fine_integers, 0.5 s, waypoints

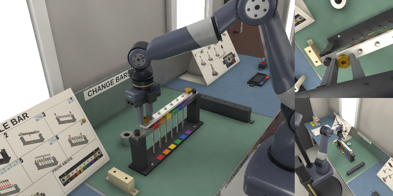R 482 242 189, 1 0 -100, -13 -99 0, 27. Base. Camera -71 863 712, 58 -67 -47, -77 -63 -6
48164,24227,18906,-31319,2041,-89,2722,0,0,0

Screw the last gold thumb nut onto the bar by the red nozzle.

48148,24219,18585,-30746,6383,-107,44,2,0,0
